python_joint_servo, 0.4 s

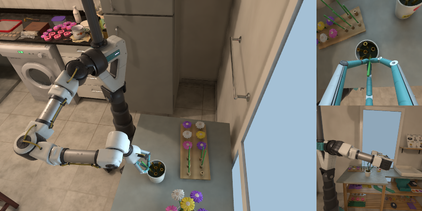R joints 53 69 -57 108 -94 73 -45, 486 -239 129, 17 31 -94, -17 -93 -33, 2, tips 0 -6 200, 8 4 199, -6 4 199. Torso joints 448. Base. Camera 907 -568 1127, -47 50 -73, 76 65 -5
arm.servo_j([0.919, 1.206, -0.989, 1.882, -1.639, 1.277, -0.781])
arm.gripper.move(0.002)
arm.move_thumb(0.000, -0.006, 0.200)
arm.move_index(0.008, 0.004, 0.199)
arm.move_middle(-0.006, 0.004, 0.199)
torso.move(0.448)
base.move(0.000, 0.000, 0.000)

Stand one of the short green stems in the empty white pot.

arm.servo_j([0.915, 1.200, -0.991, 1.878, -1.644, 1.274, -0.781])
arm.gripper.move(0.000)
arm.move_thumb(0.001, 0.000, 0.198)
arm.move_index(-0.001, -0.001, 0.196)
arm.move_middle(0.001, 0.000, 0.197)
